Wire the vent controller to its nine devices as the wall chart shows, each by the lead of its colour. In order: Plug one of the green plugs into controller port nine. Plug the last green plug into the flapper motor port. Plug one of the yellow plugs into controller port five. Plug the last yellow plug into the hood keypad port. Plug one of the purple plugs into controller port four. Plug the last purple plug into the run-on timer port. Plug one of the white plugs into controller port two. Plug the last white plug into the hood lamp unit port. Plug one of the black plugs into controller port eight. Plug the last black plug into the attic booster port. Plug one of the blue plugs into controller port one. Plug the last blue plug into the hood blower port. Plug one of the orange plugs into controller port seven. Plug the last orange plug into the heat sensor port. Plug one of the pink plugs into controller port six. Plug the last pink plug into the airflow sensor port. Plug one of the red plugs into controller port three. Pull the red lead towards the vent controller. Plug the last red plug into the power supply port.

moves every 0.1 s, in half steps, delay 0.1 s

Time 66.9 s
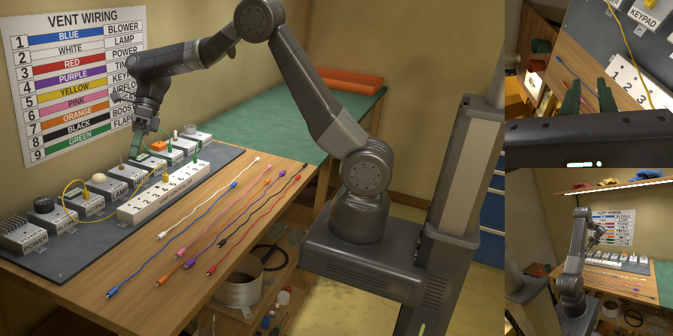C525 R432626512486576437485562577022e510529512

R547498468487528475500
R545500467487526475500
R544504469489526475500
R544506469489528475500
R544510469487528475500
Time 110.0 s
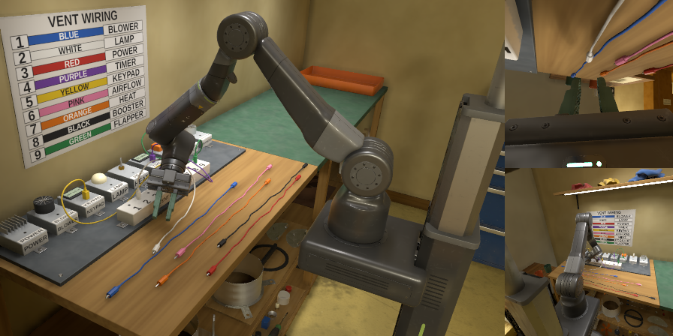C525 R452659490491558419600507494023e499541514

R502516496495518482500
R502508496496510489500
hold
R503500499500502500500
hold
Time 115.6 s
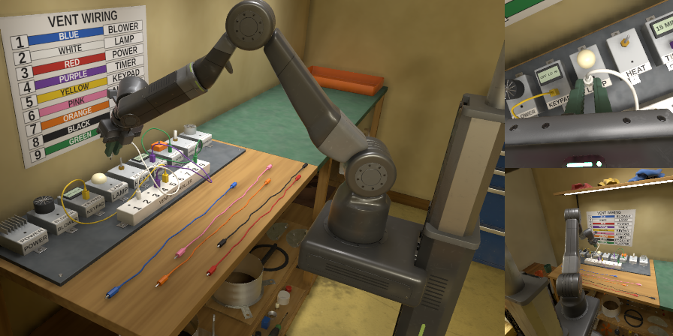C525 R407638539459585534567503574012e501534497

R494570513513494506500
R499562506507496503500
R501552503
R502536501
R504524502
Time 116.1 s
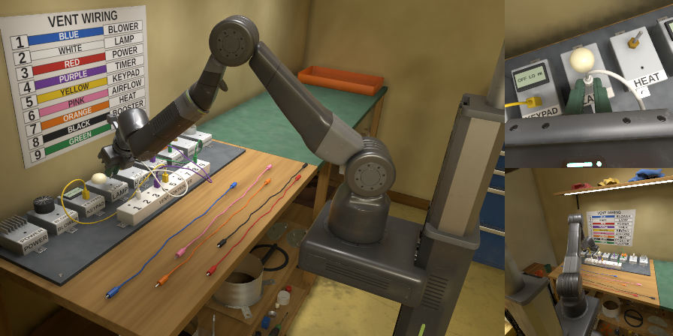C525 R405653541456582538564499577012e494542500

R504510502
hold
hold
hold
R502500501
R503504499
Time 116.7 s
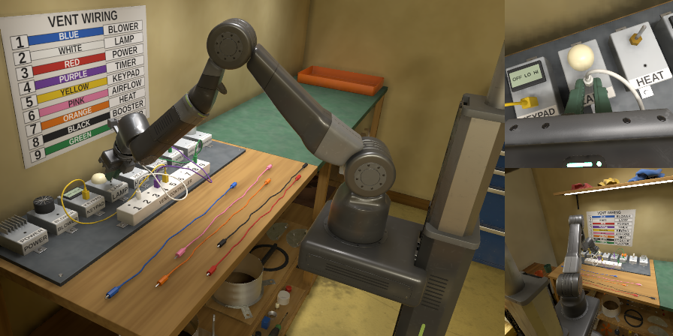C525 R405655541456582538565500576012e494543500

R503510499501500503500
R503510499
R504510502
R504510502
R502514501
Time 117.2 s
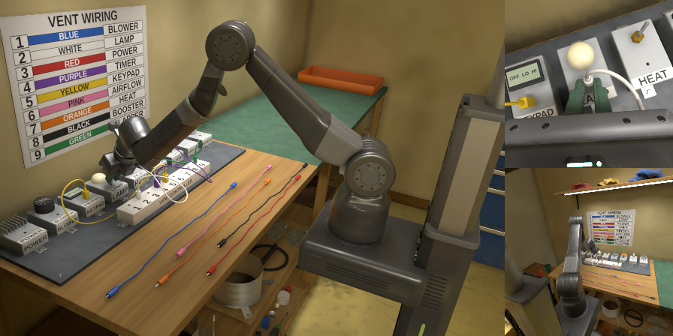C525 R406657541455581538564500576012e493545501

R502518501
R502520501
R503524499
R503526499499500497500
R503520499
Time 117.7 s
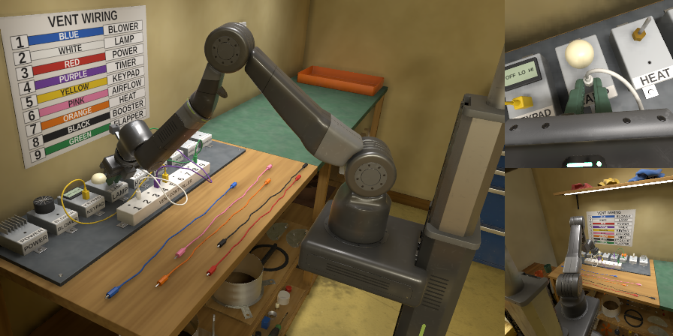C525 R406659541454580539565500576012e492546502

hold
R502512501
R502506501
R502502501
R502498501
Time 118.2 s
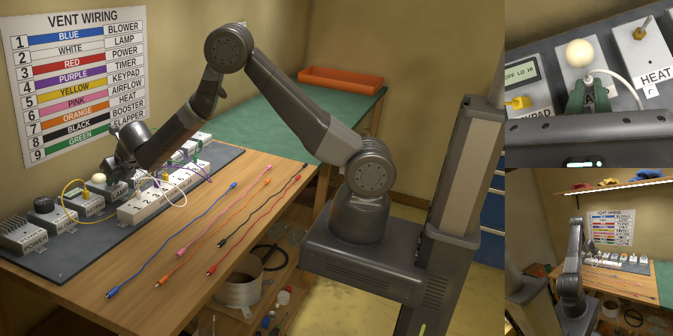C525 R406659541455581538565500576012e492546501

hold
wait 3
R502500501500500500511
hold
hold
hold
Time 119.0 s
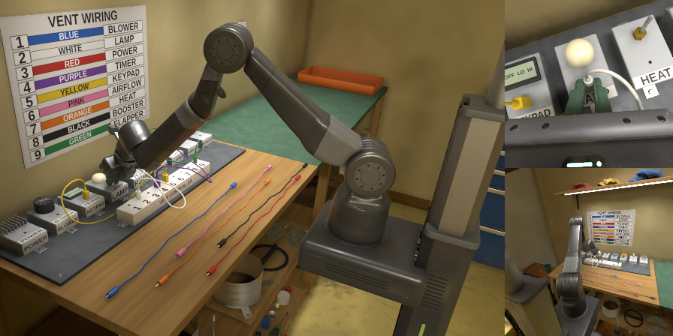C525 R406659541456581538565499576018e492546501

R503500499
hold
hold
R502498501
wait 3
R509488495
R516476489
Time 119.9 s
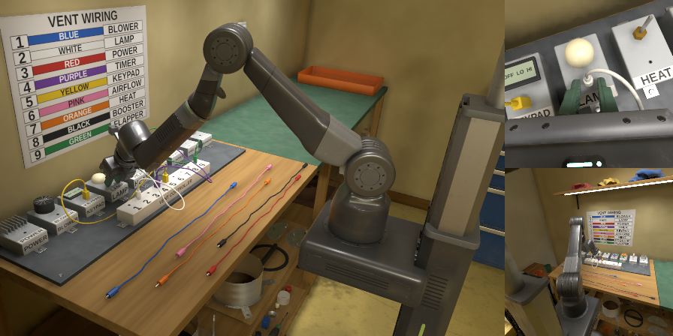C525 R406660541456581538565499576023e492545501

R524456480
R534442473
R539428471498502499500
R541422472494506499500
R538418473486510498500
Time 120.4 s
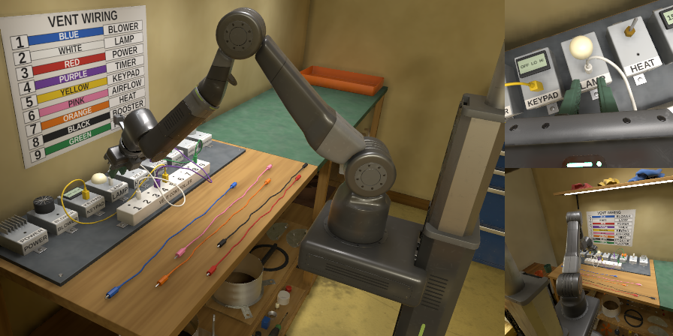C525 R413646535456582538565500576023e503532496

R539420476480512496500
R544432474475514493500
R551446474473518492500
R560464474470520493500
R568482475468520493500
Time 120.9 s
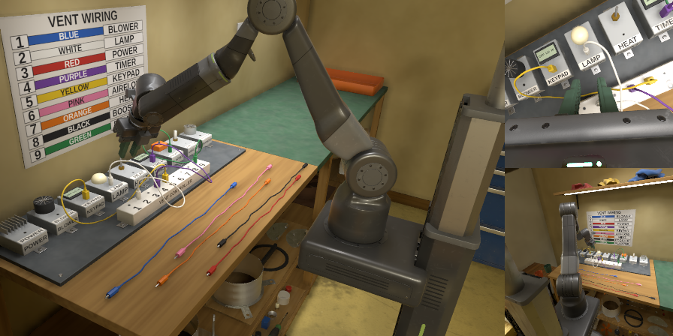C525 R424628528463589526575512565023e518519492

R572494475466520492500
R574502476466520492500
R574508476468520493500
R574510476468520493500
R572514475466520494500
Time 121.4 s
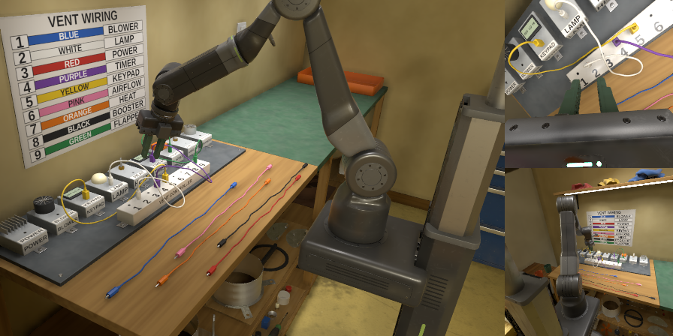C525 R443628521471596504586524545023e529513494

R572516475466520494500
R570520476468520493500
R570524476468520493500
R567526477466520492500
R567526477466520492500
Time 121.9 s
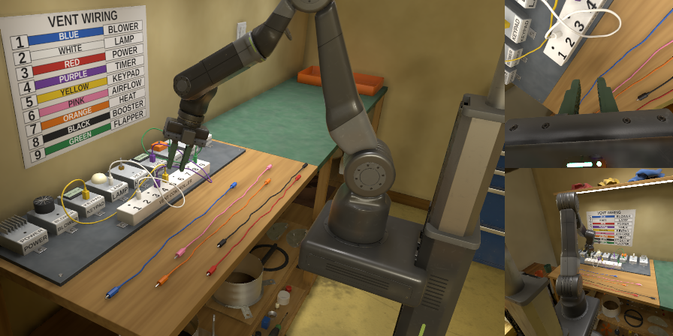C525 R461633514475595480594529520023e535510498

R567526477468520493500
R568526475468520493500
R565526476468520493500
R565526476467520495500
R562528477467520495500
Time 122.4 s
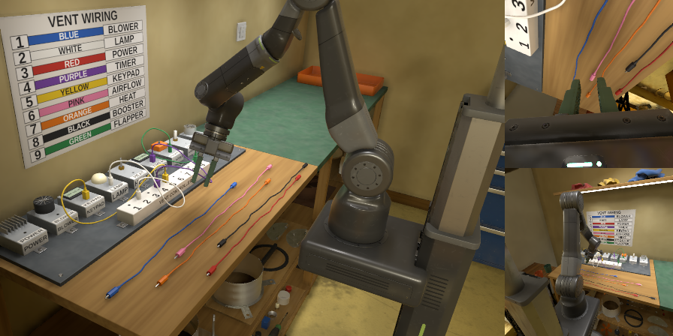C525 R480641507474586456596525491023e536511504

R557530479468520493500
R550534480468520493500
R545536482467518495500
R540540485467518495500
R534544487468520493500
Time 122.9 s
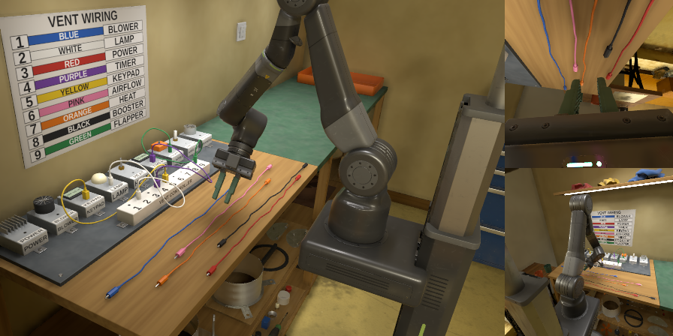C525 R492650502469573439594515470023e528518519

R529546489468520493500
R522542490472518494500
R516532494480512496500
R511520494486508496500
hold
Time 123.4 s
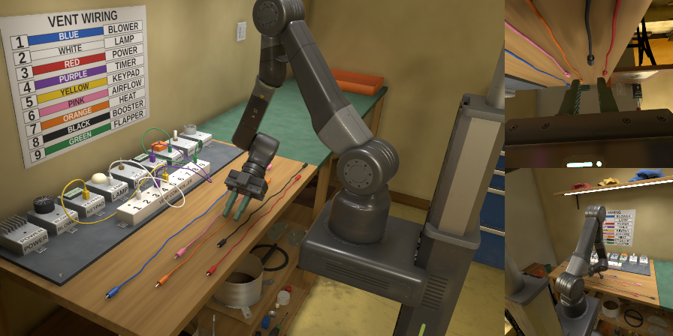C525 R497660500462559428589501454023e519532535

R503502497
hold
hold
R496506489
R490514478
R483524464499500502500
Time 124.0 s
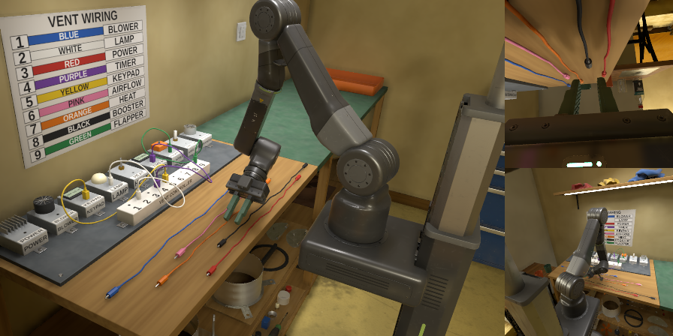C525 R497662498462558428588500453023e516534535

R479530458
R484532462
R490530474
R496524485
R499516493
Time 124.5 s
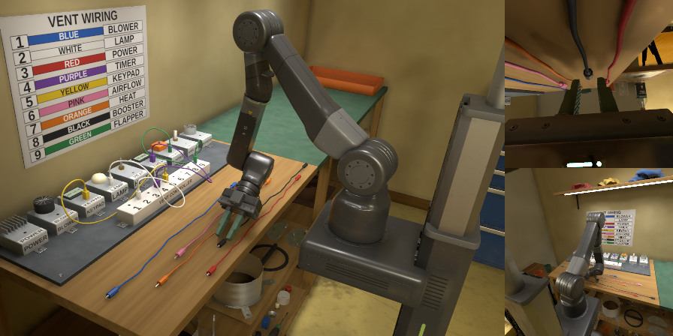C525 R493670489461557428588500453023e506543533

R501508498
hold
hold
R501498498500500500477
hold
hold
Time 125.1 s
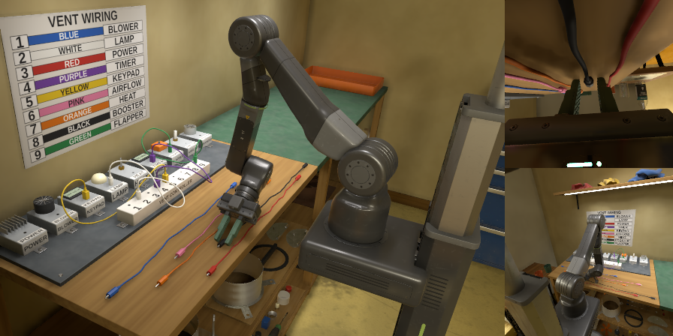C525 R492671489461557428588500453023e506544534

R503500499
hold
hold
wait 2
R500490500
R502478501
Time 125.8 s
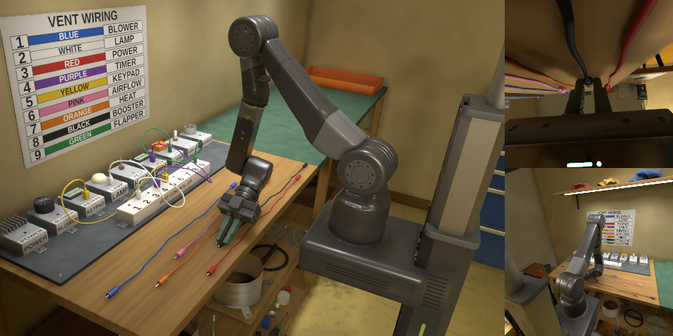C525 R492671489461557428588500453012e506543533

R499460506504498500500
R496446514511494500500
R491436525518492499500
R487436534524490500500
R484440541529488499500
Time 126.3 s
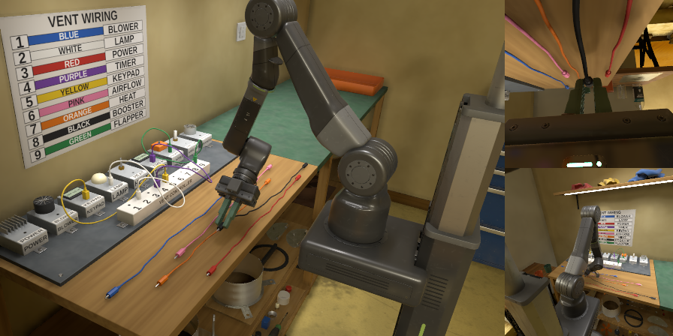C525 R491657494465566433591505458012e519525522

R484450547531486498500
R483458549533486499500
R482464551535486500500
R482468551535484500500
R482470556536484498500
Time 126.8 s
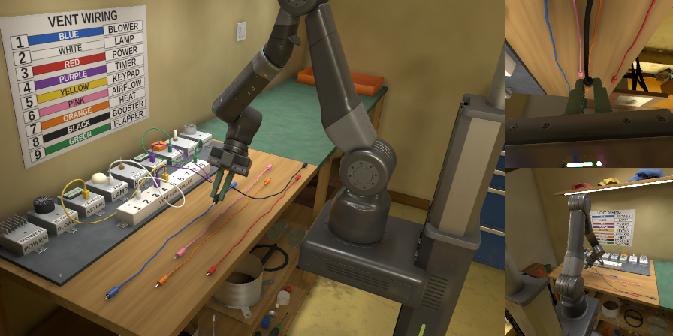C525 R486646508474583451595514473012e533512509

R481476557538484499500
R481480559537486501500
R480484561535486500500
R481486564536486498500
R480490566536484498500
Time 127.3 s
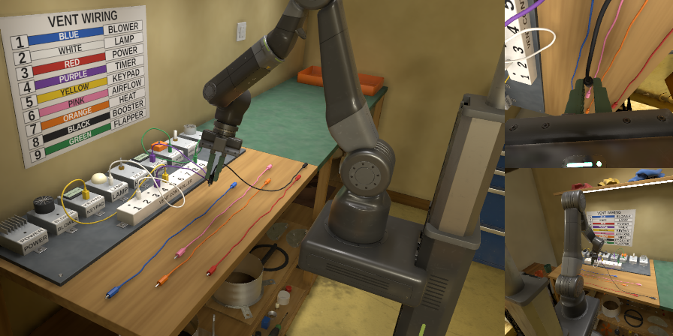C525 R481640524480595477598519492012e538510504

R480492566536484498500
R481494568538484499500
R481494568537484501500
R479492567535486500500
R479492567536486498500
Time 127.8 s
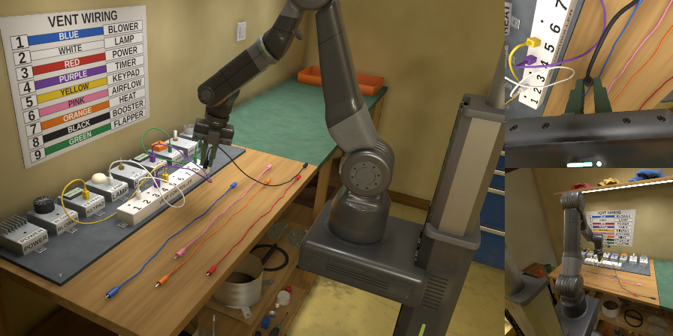C525 R475638542482598506598517512012e535510503

R481494568538484499500
R482498566535484500500
R485508563533486499500
R488516562533486499500
R490528557531488498500
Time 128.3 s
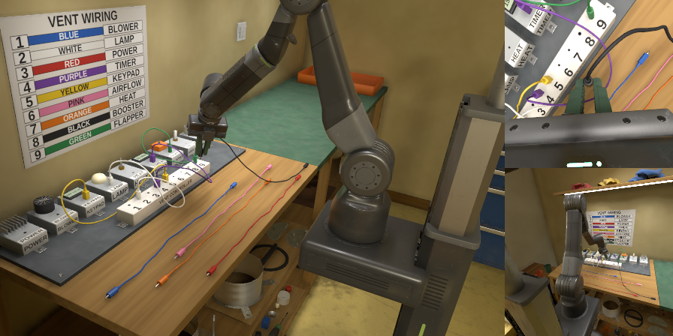C525 R470638560481592534595509530012e530514507

R493536551529488499500
R493544547526488500500
R494550543522490501500
R488550536515492500500
R480540531511494500500
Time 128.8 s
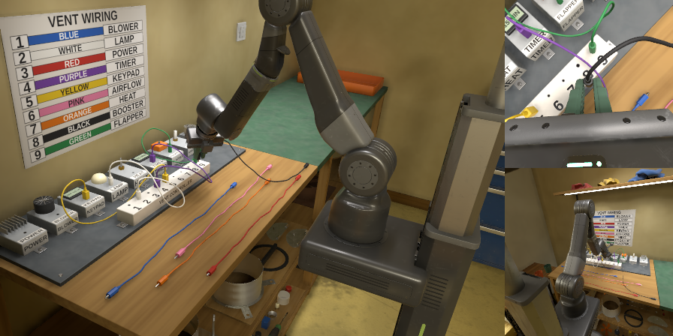C525 R467649572478583551592501539012e521523519

R471526527
R466514522
R471508516
R481504509
R489500504
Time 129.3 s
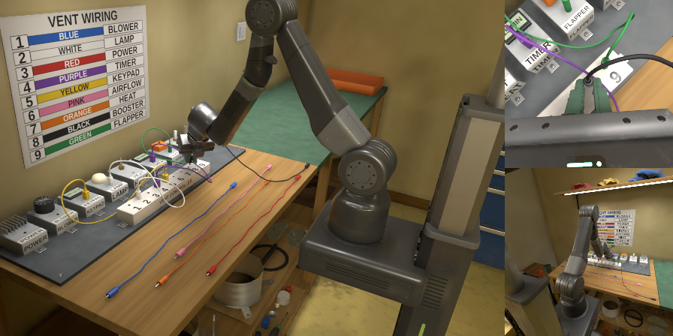C525 R459654578477582552592500540012e515529523

hold
hold
hold
hold
R503500499
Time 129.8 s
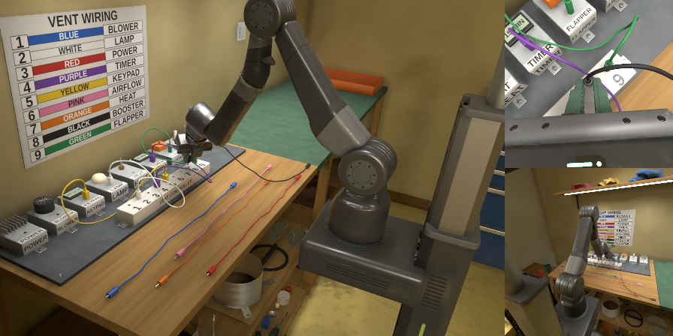C525 R459654578477582552592500540012e514529523

R503504499501500498500
R503510499
R501512498
R501510498
R501510498
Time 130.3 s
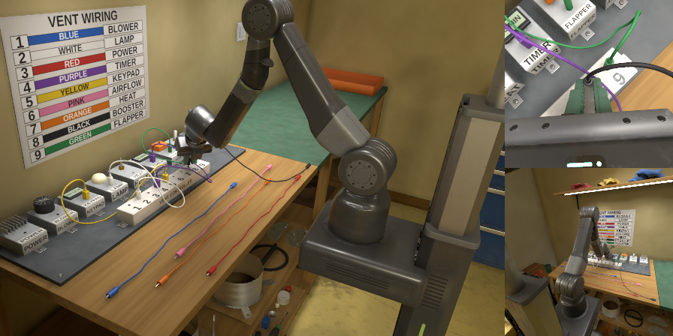C525 R459656578478582553592499540012e513531524

R502514501
R502516501
R502520501
R501524498
R501526498
